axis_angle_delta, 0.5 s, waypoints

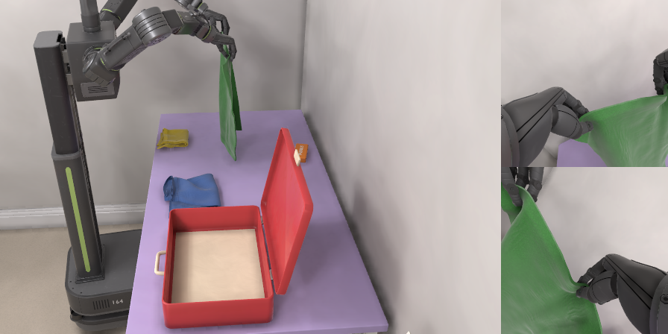R 538 -117 464, 26 3 -97, 96 12 26, 0, tips 12 36 105, 19 44 106, 2 42 107, -11 38 102, -23 39 92. L 547 57 497, 19 -38 -91, -97 9 -24, 0, tips 12 -34 104, 18 -47 106, 3 -45 106, -10 -38 103, -23 -40 92. Base. Camera 166 -1968 1097, 21 84 -51, 97 -24 0

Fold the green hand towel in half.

right position: 0.0 0.0 0.0; gripper: 0.0; thumb: 0.5 3.3 -1.9; index: -0.3 -1.9 -0.9; middle: 0.3 -1.2 -0.7; little: 0.0 0.0 0.0
left position: 0.0 0.0 0.0; thumb: 0.2 -0.6 -0.2; index: -0.1 0.6 -0.2; middle: 0.0 0.3 -0.2; ring: 0.0 0.0 0.0; little: 0.0 0.0 0.0
base: 0.0 0.0 0.0
